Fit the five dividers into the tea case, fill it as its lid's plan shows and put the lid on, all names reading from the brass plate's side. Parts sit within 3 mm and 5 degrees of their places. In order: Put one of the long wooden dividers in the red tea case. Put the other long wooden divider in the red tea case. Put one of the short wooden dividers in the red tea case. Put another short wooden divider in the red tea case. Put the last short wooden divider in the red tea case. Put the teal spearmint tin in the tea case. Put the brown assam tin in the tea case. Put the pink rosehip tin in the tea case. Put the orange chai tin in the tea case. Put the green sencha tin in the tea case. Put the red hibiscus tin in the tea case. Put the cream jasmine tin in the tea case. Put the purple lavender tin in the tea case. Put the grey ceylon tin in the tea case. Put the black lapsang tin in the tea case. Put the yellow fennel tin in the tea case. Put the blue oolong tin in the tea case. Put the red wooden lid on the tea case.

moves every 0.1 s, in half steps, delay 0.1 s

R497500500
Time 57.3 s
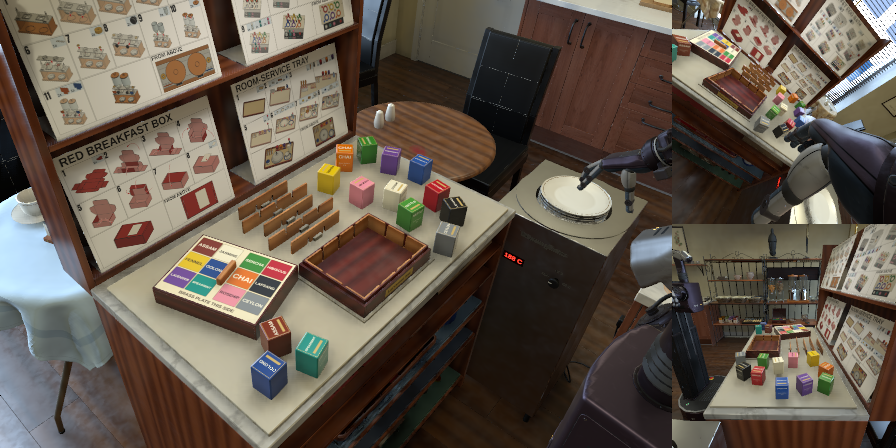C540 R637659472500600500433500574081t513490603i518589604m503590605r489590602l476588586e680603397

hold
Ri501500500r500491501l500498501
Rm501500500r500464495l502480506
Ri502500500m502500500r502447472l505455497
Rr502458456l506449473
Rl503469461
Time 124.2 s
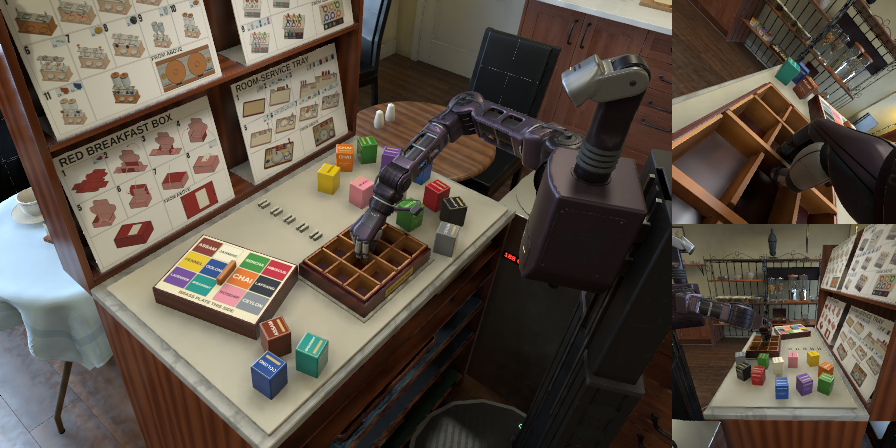C540 R525733505496600499435497424000t513532604i520545605m506545605r491535547l482535543e587666565

R501506499
R501502499
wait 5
R501502499
hold
hold
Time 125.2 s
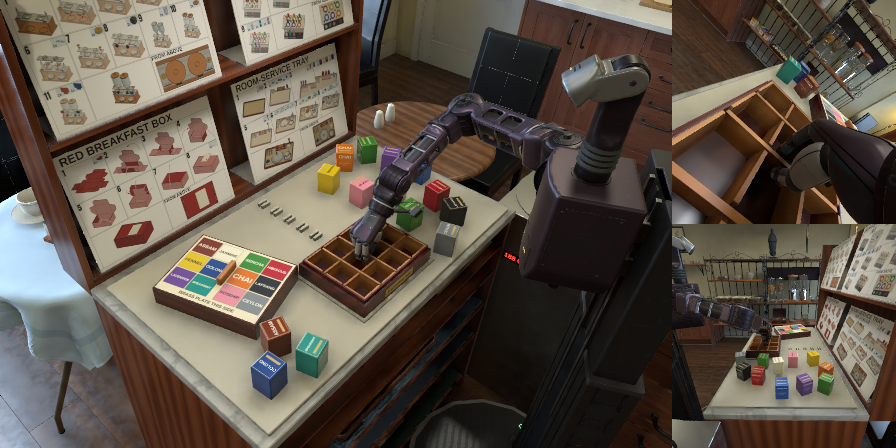C540 R525734505496600499435497424001t513532604i521545605m505545606r491535547l482535543e587666565

R501500499t501508498i499496499m499495498r500501500
Rt500501500i500499500m500499500r500500499
Rt500498500i500502500m500502500r500499500
R501496499t500496500i500504500m500504500r500499500
R500480497t500494499i500507499m500508499r500500501l500500501
R500458497t500498500i500502500m500503500r500500502l500500502
R499430493t500489500i500511500m500511500r500500504l500499503
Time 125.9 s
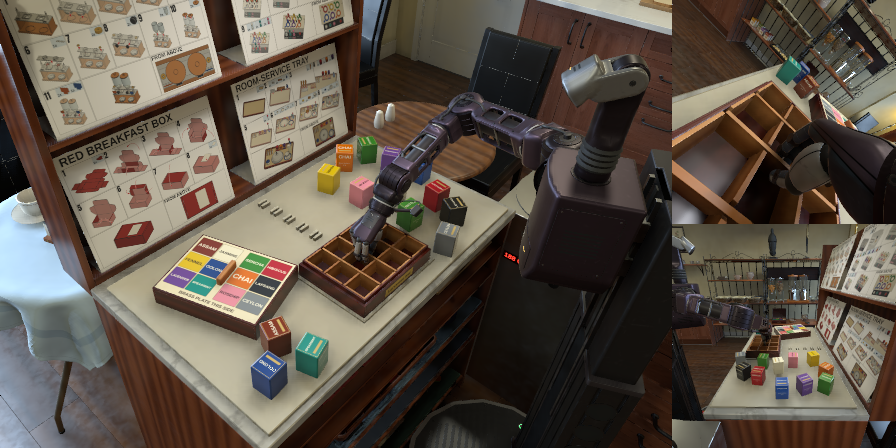C540 R525731506496600499435497424011t513527604i521550605m506551605r491535548l482535543e588665566

R495410483500498500500t500479500i500521500m500521500l501498505e499454504
R480426447500494497500t500474500i500527500m500526500e459458481
R463456410500490497500i499519500m500519499r500500502l500500502
R452482387501488499500l500500502
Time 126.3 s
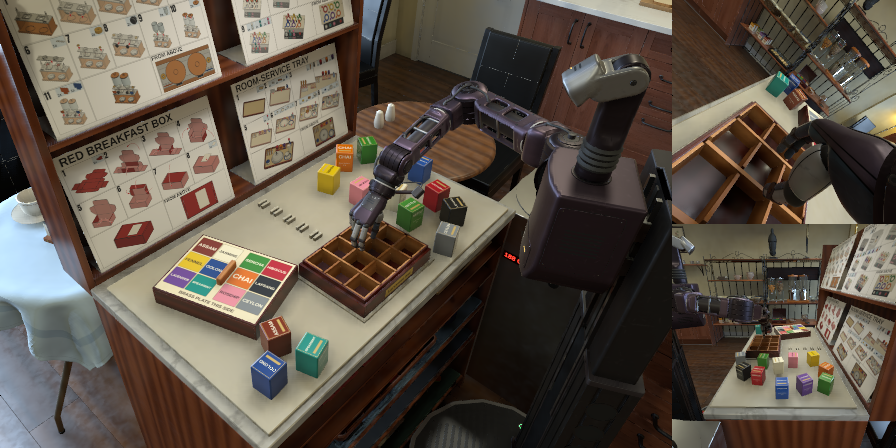C540 R522716499496600499437497423057t513505605i521574606m506574606r491534552l482533548e580657562

R450494382501488499500r500500502
R454500383501488499500i500501500
R455500385500488500500r500500502e421506410
R455500385500488500500e428506403
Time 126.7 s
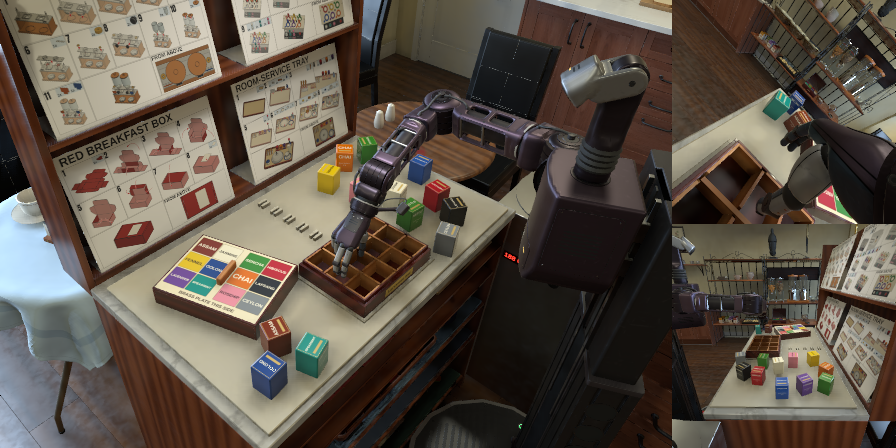C540 R512715474498600500444499417068t513499604i520579606m506580605r491534554l482533550e562658544

R454500383499488499500e435508396
R451500383500490500500e445512392
R452500385500490500500e455512387
R457504392500490500500e465520386
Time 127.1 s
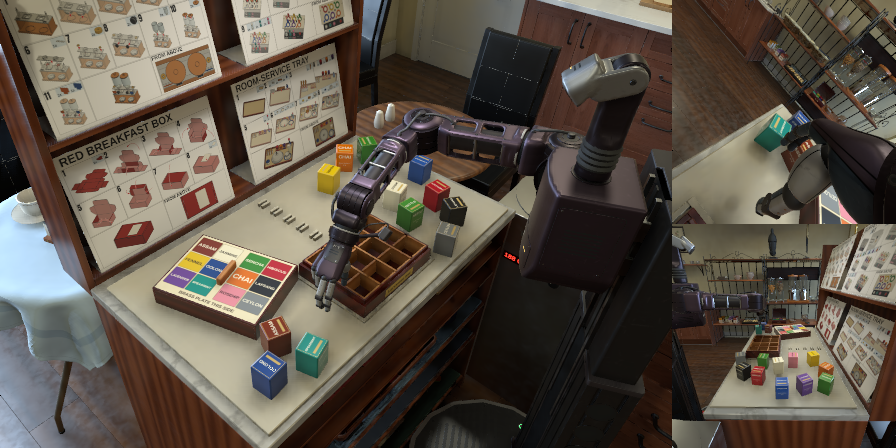C540 R502715450500600500451500413068t513499604i520579606m506580605r491534555l482533550e550660521

R461506402500490500500e478538388
R472512427501492501500
R484516454
R492512480500498503500
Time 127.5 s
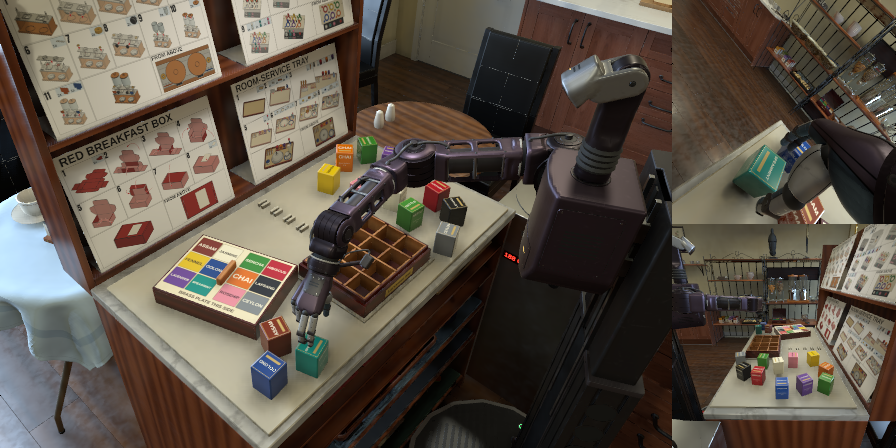C540 R495717431501600501457501410068t513499604i520579606m506580605r491534555l482533550e547666502

R497504494
hold
hold
hold
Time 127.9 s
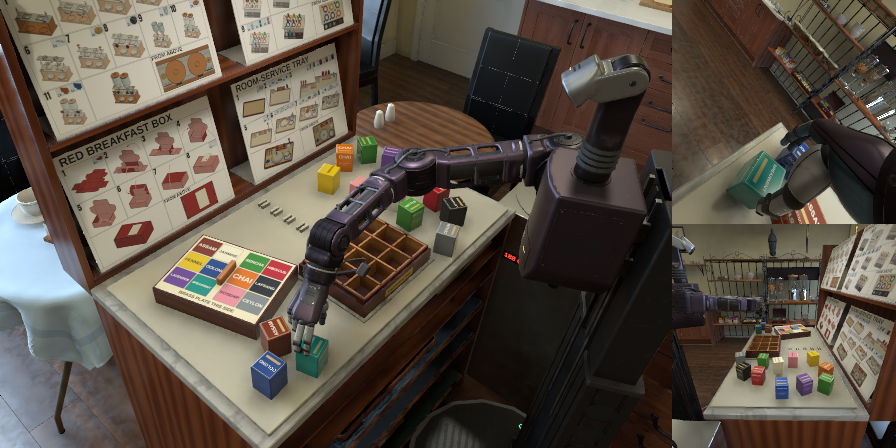C540 R494718431500600501458501409068t513499604i520579606m506580605r491534555l482533550e547667501

hold
R500514500
R499528501499502501500
R499538501
R501540501t500507500i500495499m500494500
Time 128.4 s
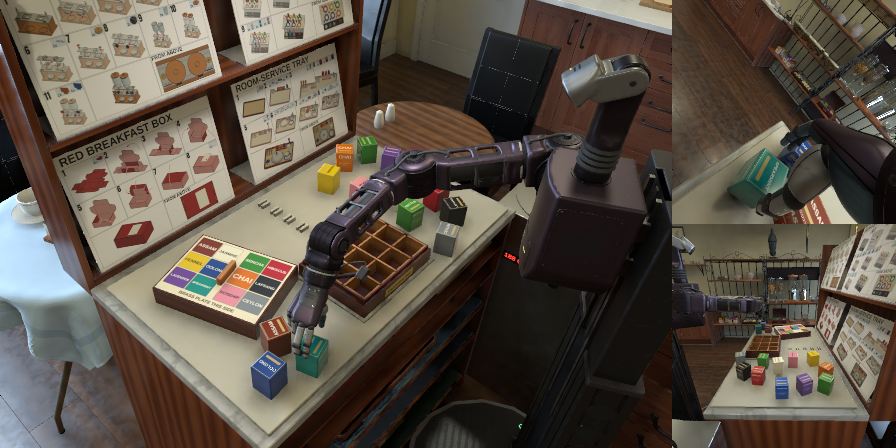C540 R494722431500600500457500410068t513499604i520579606m506580605r491534555l482533550e547670500

R501534499t500513500i500489499m500488500
R503526497t500513500i500489500m500488500
R501512499t500504500i500498500m500498500
Rt500510500i500497501m500497500r500500499l500500499
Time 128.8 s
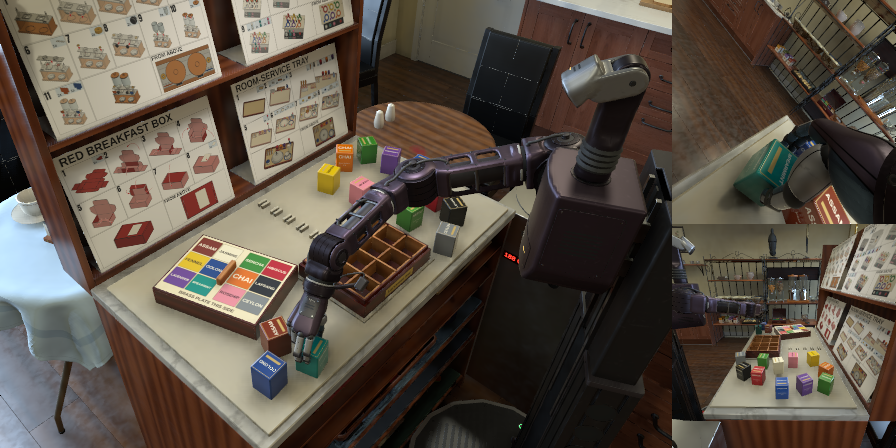C540 R494728431500600500457500410049t513508604i520570605m506570605r491534555l482533550e548673499

Rt501518498i499493500m499493499r500500498l501500498
Rt501521497i499490499m499491498
Rr500500498l501500498
Rt501522496i499488499m500488498r500500498l500500498
Rm500489498r500500498
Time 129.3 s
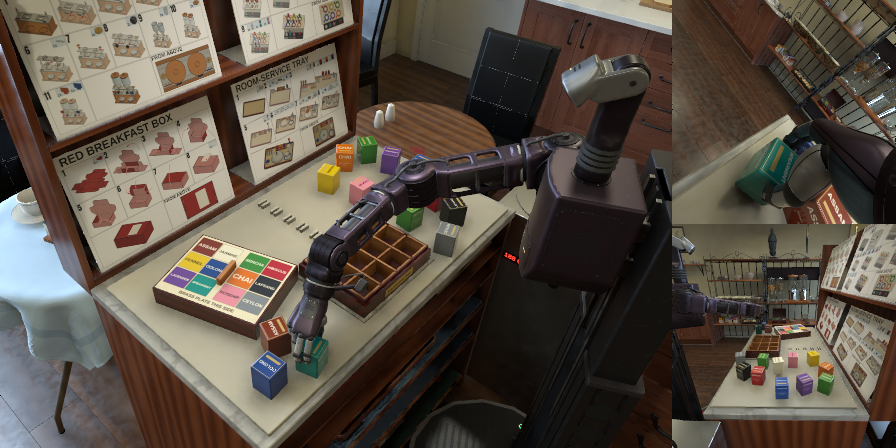C540 R494728431500600500457500410047t513510605i520569605m505569605r492534551l482533547e548673499

Rr500500498l500500498
R501498499
R501486499r500500498l500501498
R501466499
R503440500
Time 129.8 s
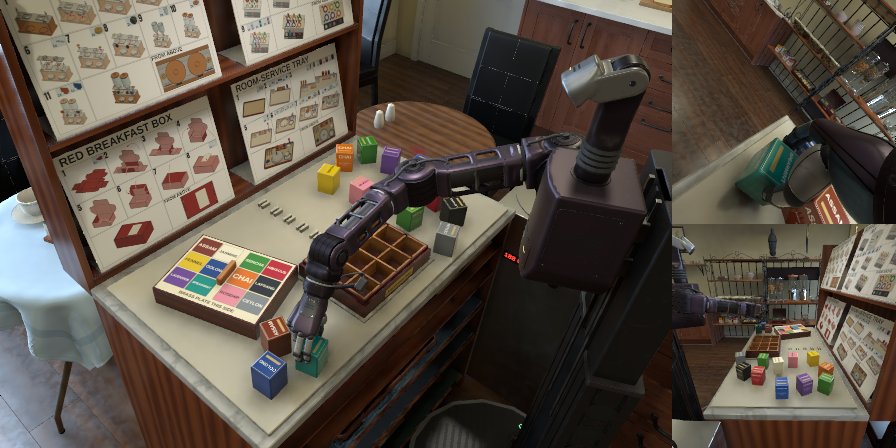C540 R494724431500600500457500410047t513510605i520569606m505570605r492534549l482534544e548672500

R506422503r500501498l500501499e494450523
R518416524500504500500e495442547
R535418550500506500500e503444578
R550444574499510499500e517454604
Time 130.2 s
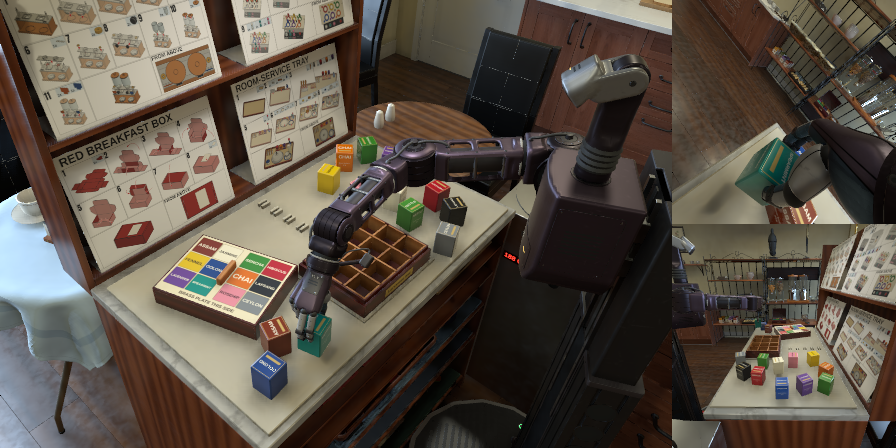C540 R497709436499600500455500411047t512510605i520569606m505570605r492535548l482535543e547661510

R561472592499512499500
R566488600500512497500
R568496599500512497500
R566500597501514499500
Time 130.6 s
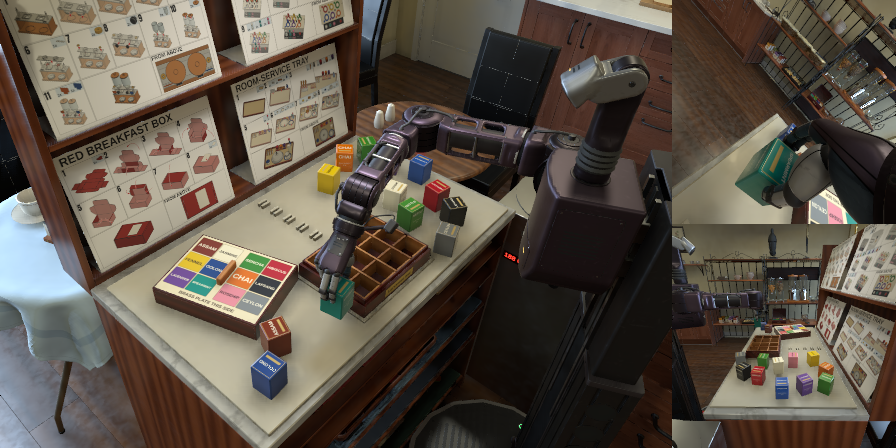C540 R510705456499600499447499415047t512510605i520569606m505570605r492535547l482535543e555656534

R565502596501514499500
R566502597500514497500e573494593
R568504596500512497500e581494586
R561508589501512499500e579498576
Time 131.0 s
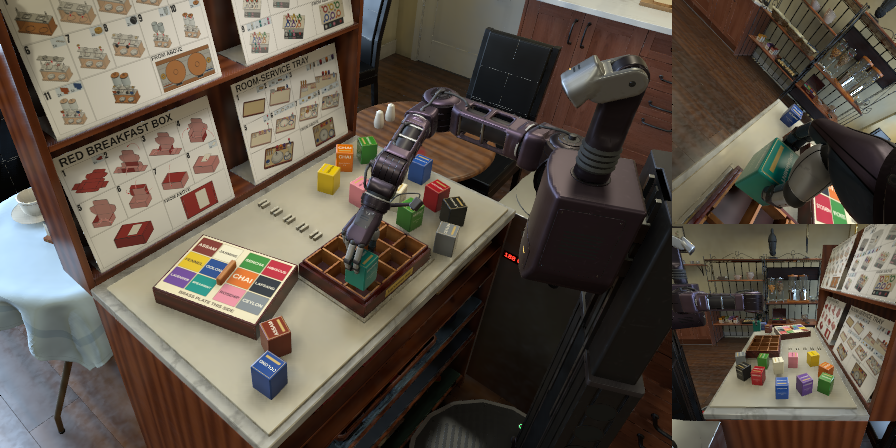C540 R523705477500600499439499421047t512510605i520569606m505570605r492535547l482535543e570655553

R552516577501510499500
R537522553501508499500
R524526530
R510516510
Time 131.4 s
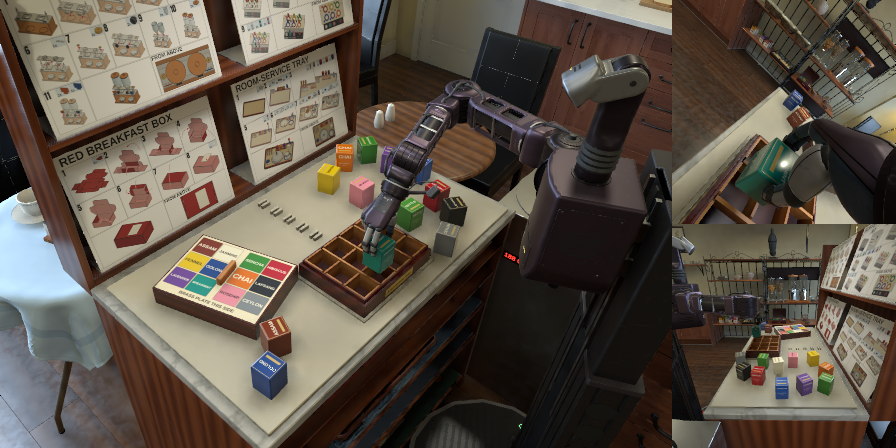C540 R531710490500600500434499425047t512510605i520569606m505570605r492535547l482535543e582657563

hold
R501500499
R501500499
R501502499499500501500
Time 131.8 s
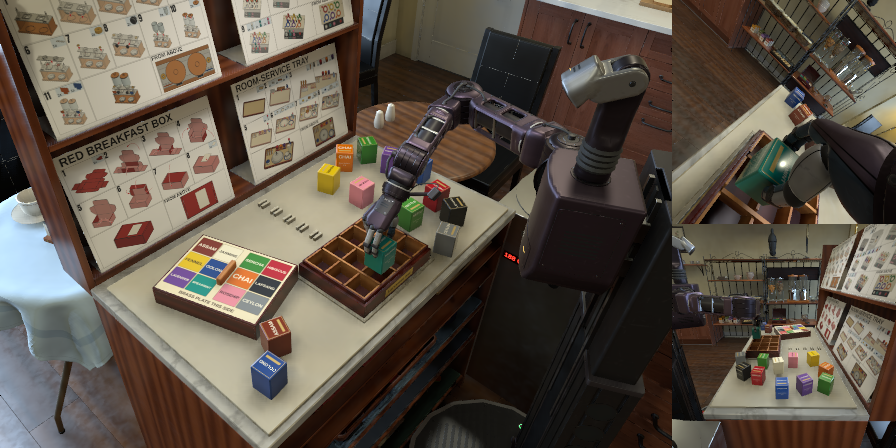C540 R532710490500600500434500425047t512510605i520569606m505570605r492535547l482535543e582657563

R507514502496502513500
R514526503493502524500
R518526502494500520500r500501499l500501499
R516520499497500506500
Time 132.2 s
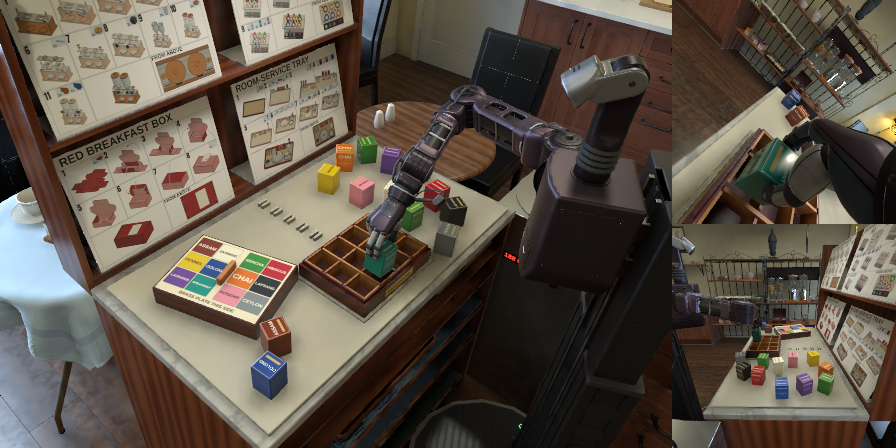C540 R533715491489599496434489425047t512510605i520569606m505570605r492535547l482535543e588663566

R501520496502500493500
R489522494505500485500
R486528494506500480500
R487532496506500483500
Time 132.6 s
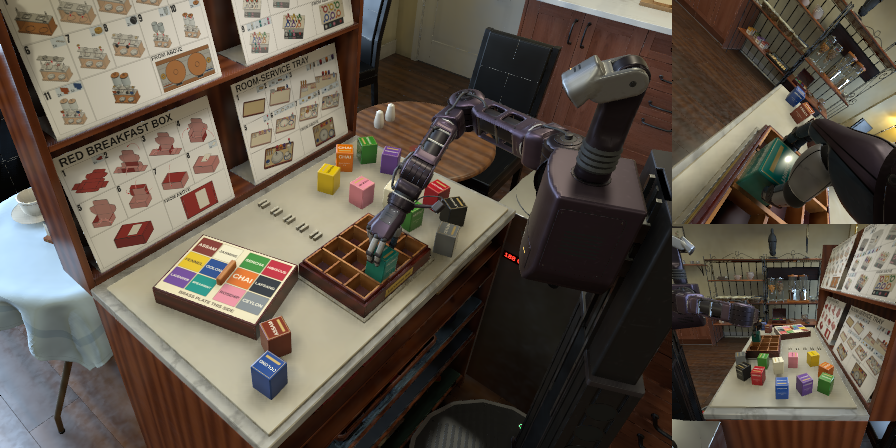C540 R533720490498600498434497425047t513510605i520569606m505570605r492536547l481536542e584664564

R494532497503500492500
R499528499
R501520499
R501512496
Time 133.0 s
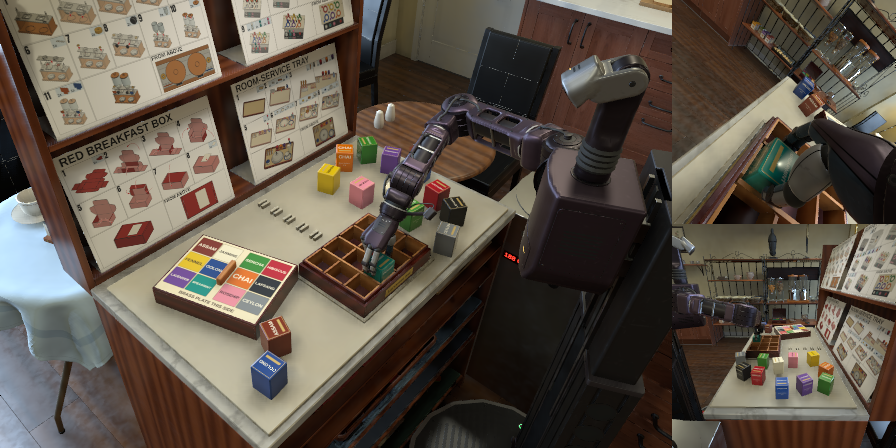C540 R532726490501600499434500425047t513510605i520569606m505570605r492536547l481536542e582666562

R501504496
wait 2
Rt500511499i500494500m500495500
R501498499t500499500i500499500m500499500
Rt500498500i500502500m500502500
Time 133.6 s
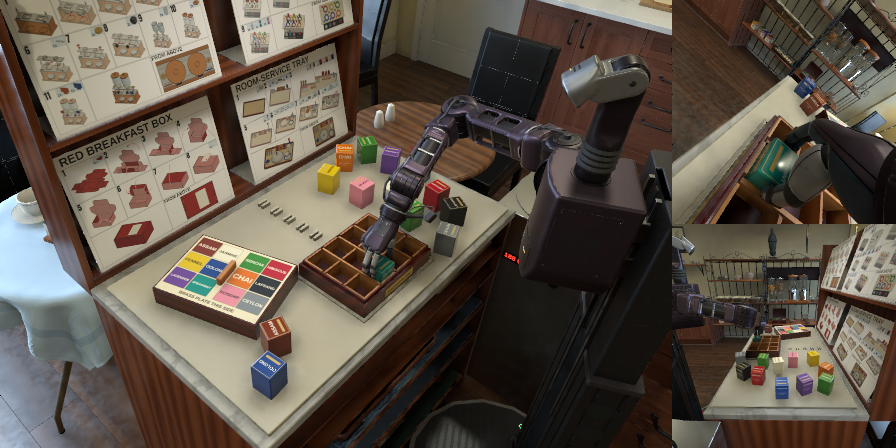C540 R532726490501600499434500425049t512508605i520570606m505570605r492536547l481536542e582667562

R500494497t500496500i500504500m500504500
R500480497t500493500i500508500m500507500r500500501l500500501
R497462494t500497500i500503500m500503500r500498502e494472500
R476448478501504499500t500493500i500505500m500506500r500498505l501498504
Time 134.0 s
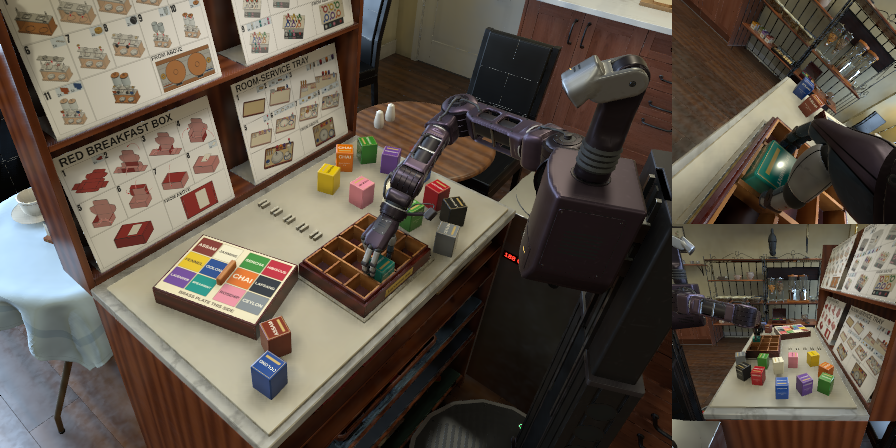C540 R531722490501600499433500425060t512503605i520576606m505576605r492535548l481536543e582664562

R453448457501508499500t500496500m500504500r500499504l501498505
R428464437500512500500l500499503
R412484424501516501500r500500502
R407496418501518501500l500500501
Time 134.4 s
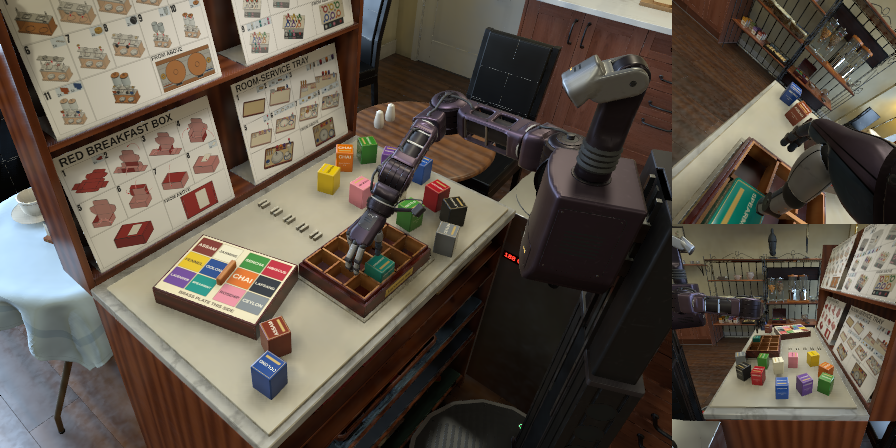C540 R518715478502600499428501431068t512499605i520579606m505579605r492534552l482534547e568661551

R405498416501518501500r500500502e425502408
R407500418500518503500r500500502l500500501e432500401
R407500418500518503500l500500501
R405500416500518503500r500500502l501499502
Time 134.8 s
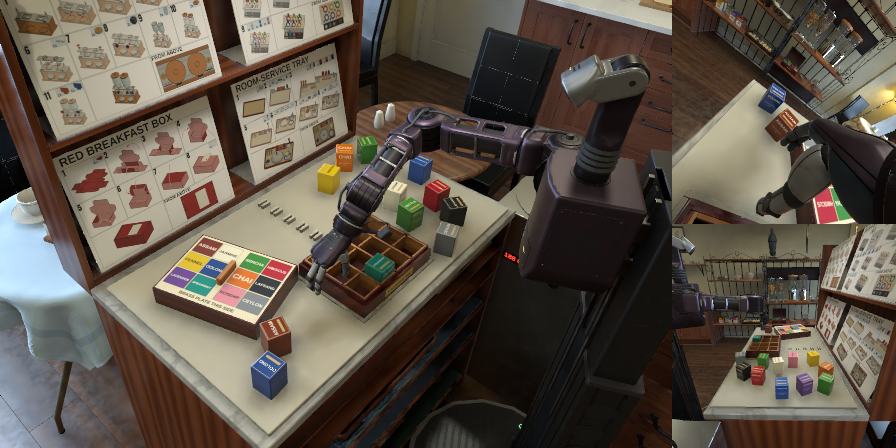C540 R498715461502600500419501441068t512499605i520579606m505580605r492534554l482534548e554661530

R407500418501518504500
R412504424503516503500
R422508431503514503500
R443512450500512503500
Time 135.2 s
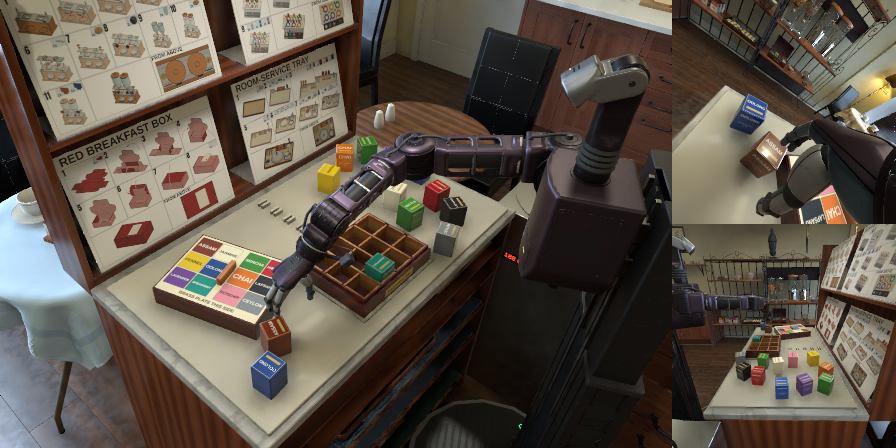C540 R479716445502600501413502450068t512499605i520579606m505580605r492534556l482533550e547664504

R464516468500508503500
R482512487
hold
hold
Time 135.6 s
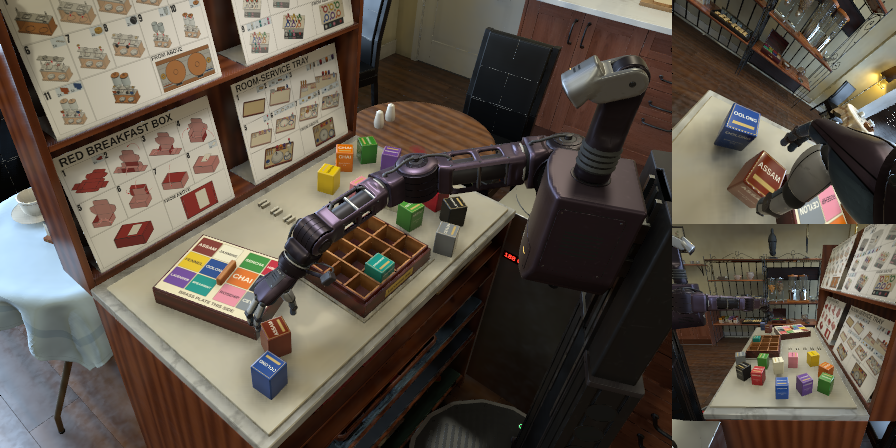C540 R474718441501600500412501453068t512499605i520579606m505580605r492534556l482533550e547666493

hold
hold
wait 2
R503498500
hold
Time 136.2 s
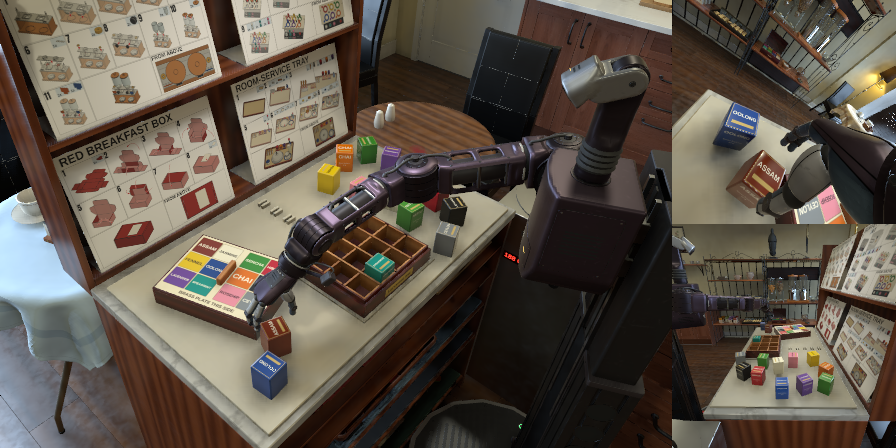C540 R474718441501600500411501453068t512499605i520579606m505580605r492534556l482533550e547666494

hold
hold
R501512499500502503500
R501526499500504503500
R503538500
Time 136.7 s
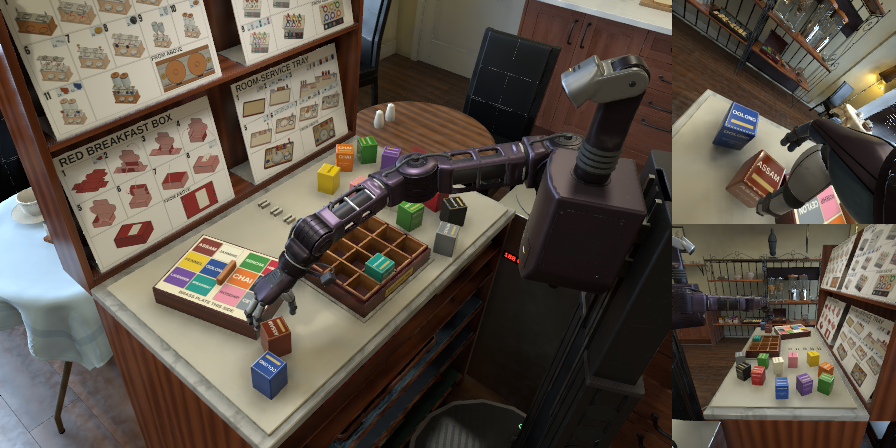C540 R474720441500600500411500454068t512499605i520579606m505580605r492534556l482533550e547667494

R501540499t500505500i500496500m500494500
R501534499t500511500i500490500m500488500
R501524499t500511500i500490500m500488500
R503512500t500509500i500491500m500495500
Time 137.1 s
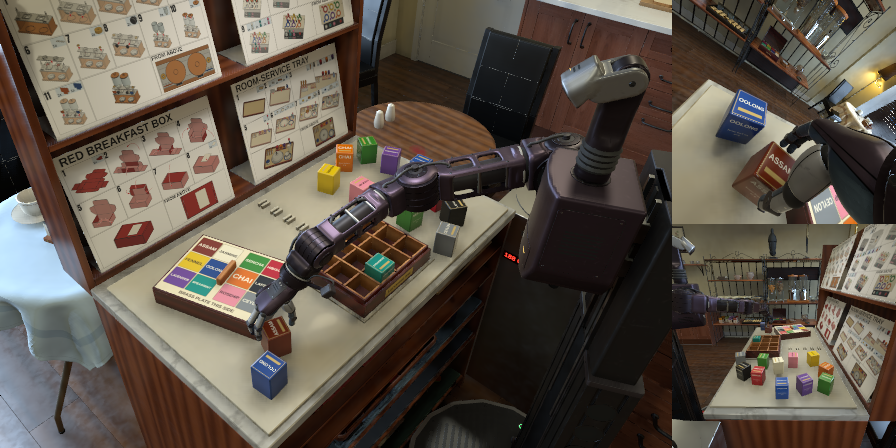C540 R474727441500600500411500455053t512506605i520572606m505571605r492534556l482533550e548672492

R503504500t500498500i500497500m500500499
Rt501503500i500499500m500497500
Rt501512499i499496499m500493499r500500498l500500498
Rt501521497i499492499m500489498
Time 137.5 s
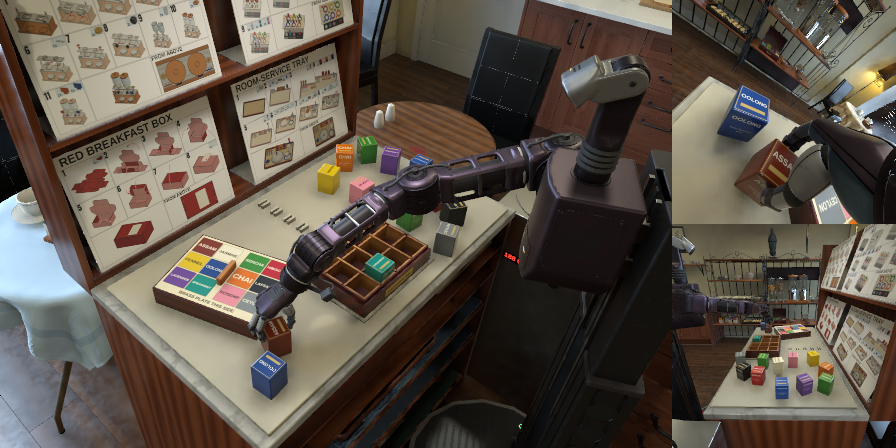C540 R474728442500600500411500455047t512509605i520569605m506569605r492534554l482533548e548672492

Rt501521497i499491499r500500497
Rt501522496i499489498m499487497l501500498
Rr500500498
R501496499r500500498l500500498
R501482499i500489499r500500498l500500498
R501460499e496470513
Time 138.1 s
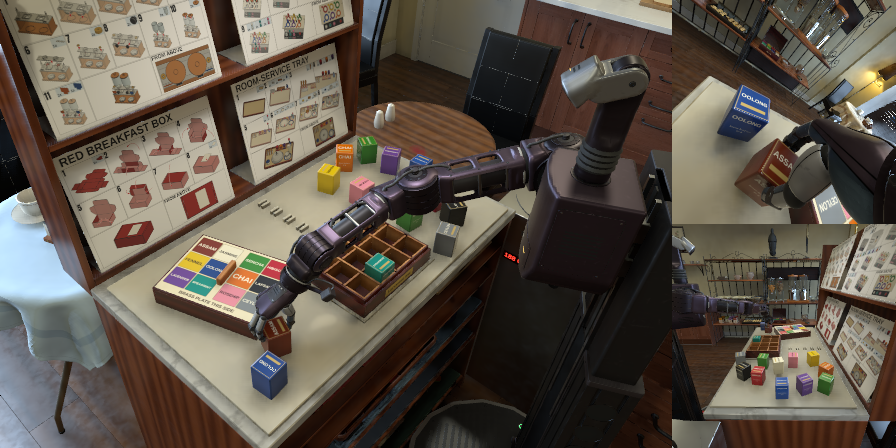C540 R474728442500600500411500455047t512509604i519568605m505568605r492534551l483533546e548671492

R503434500r500500498l500500498
R507414507499504501500
R521412536500522500500
R533422568500542500500r499501498l500501499
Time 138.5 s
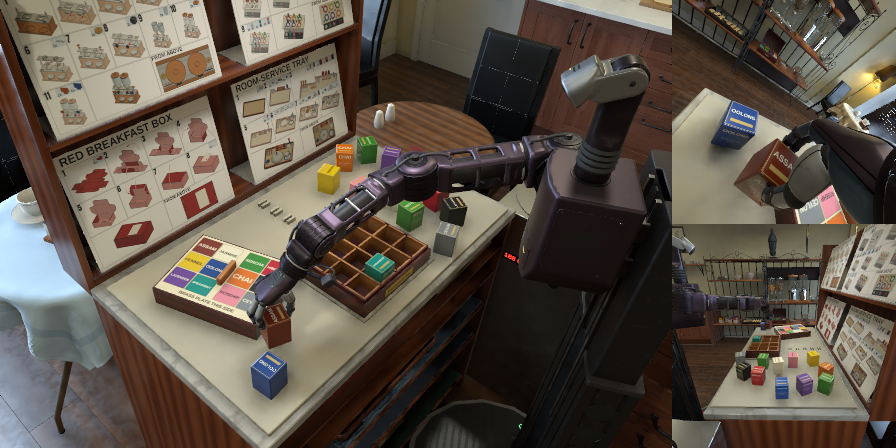C540 R475714443499600500409499458047t512509604i520568605m505568605r492534549l482533544e546661500

R544450597500558500500
R549476611499566499500
R553492615499570499500
R553498615499572499500e523458570
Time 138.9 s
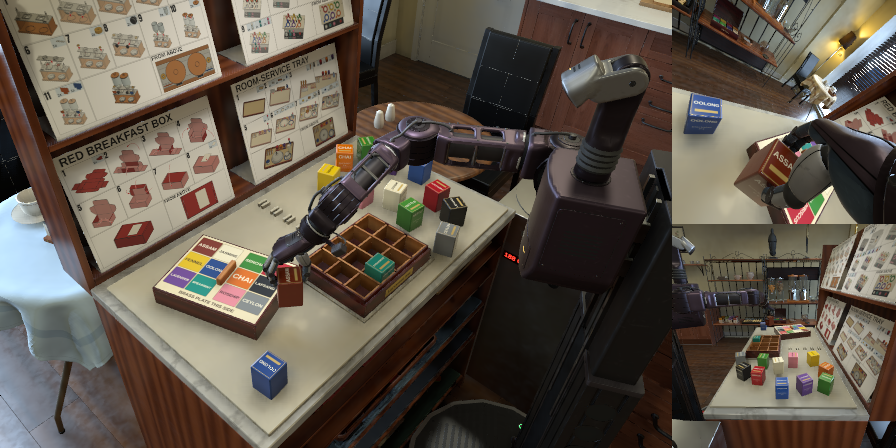C540 R484705463499600500400499498047t512509604i520568605m505568605r491534548l482534543e549654520

R552500614501570499500e526430556
R550502613501570499500e525420537
R546508600500562497500e522434526
R538512583500552497500e518450516
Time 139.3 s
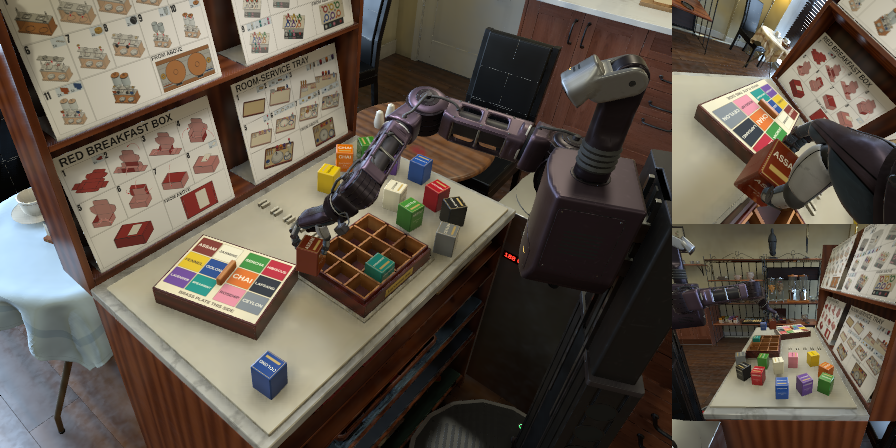C540 R494705487499600499411499546047t512509604i520568605m505568605r491534548l482534543e555640530

R526520558501536499500e510470504
R516524534501522499500e501486496
R508516514501512499500e499492493
hold
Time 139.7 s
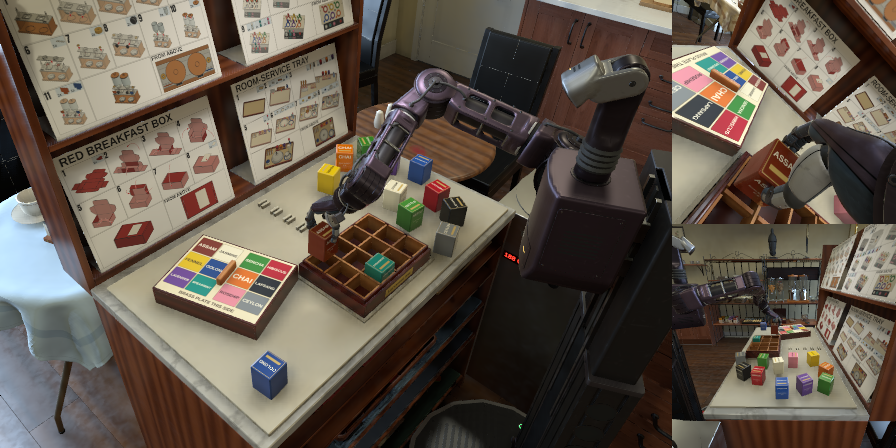C540 R499710498499600499424500565047t512509604i520568605m505568605r491534548l482534543e556636530

hold
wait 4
R501498496
hold
hold
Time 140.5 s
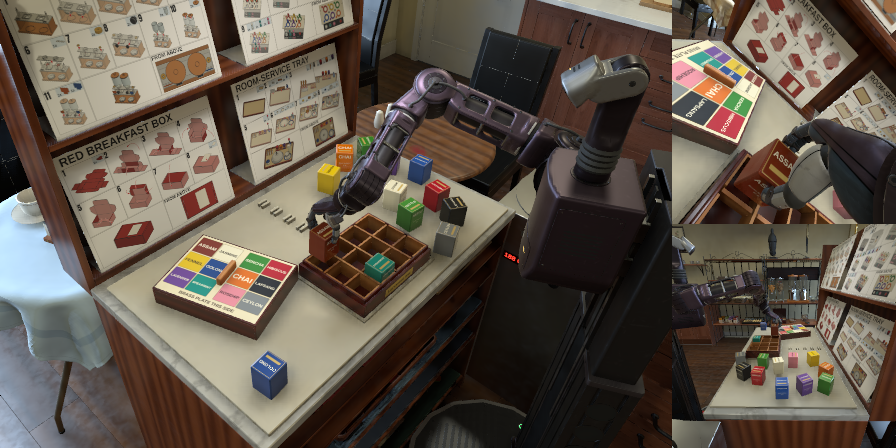C540 R499710498500600500425500566047t512509604i520568605m505568605r491534548l482534543e556636530

hold
R497506497503498486500
R493514498503498475500
R492520497502500479500
R496520496
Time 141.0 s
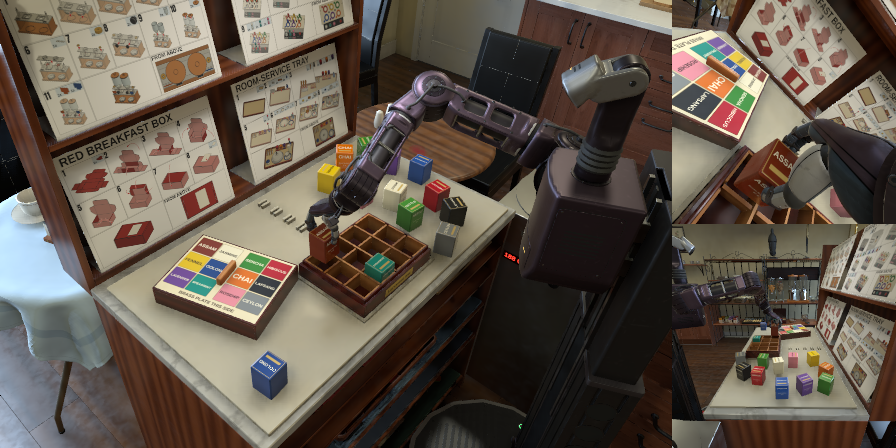C540 R498712498511599501425507566047t512509604i520568605m505568605r491534548l482534543e554638527

R494518497
R493518498500498503500
R499518499500500508500
R509520497500500514500t500522496m501488497r500501499l500501499
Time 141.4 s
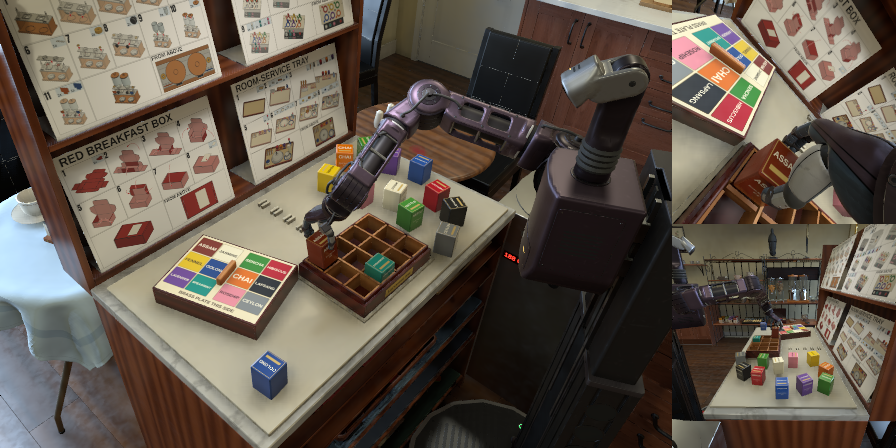C540 R496716498512599501425508566047t512509604i520568605m505568605r491534548l482534543e553641526

R514526497500500514500e503506509
R514530497498500513500e501510507
R509532497500500508500e497516500
R504530499
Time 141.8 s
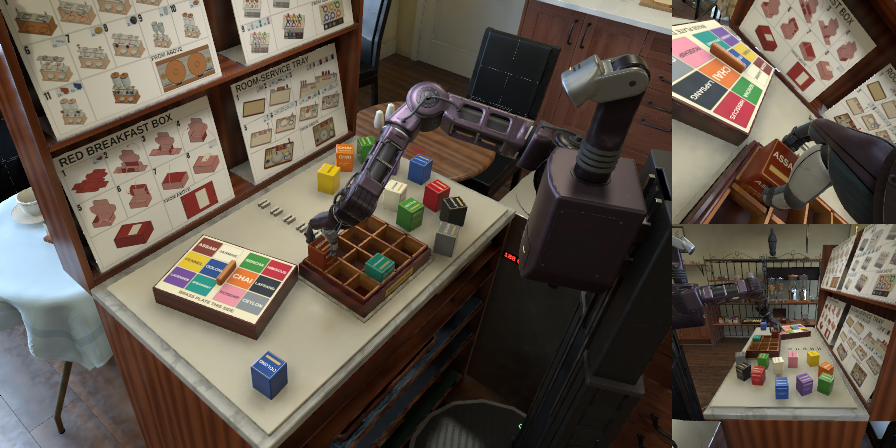C540 R498722498502600500425501566047t511509604i520568605m506568605r491535547l482535542e553644528

R503522497
R503512497
hold
Rt503522497i498490499m499488498r500501500
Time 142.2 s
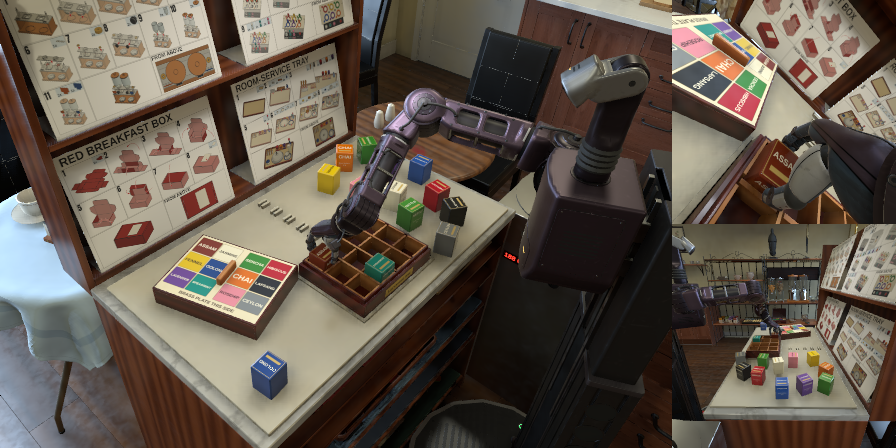C540 R498726498501600501425501566047t511509604i520568605m507568605r491535547l482535542e552646527

hold
hold
Rt501512499i500495500m500494499
R500496497t499500500i501500500m501500500r500499500
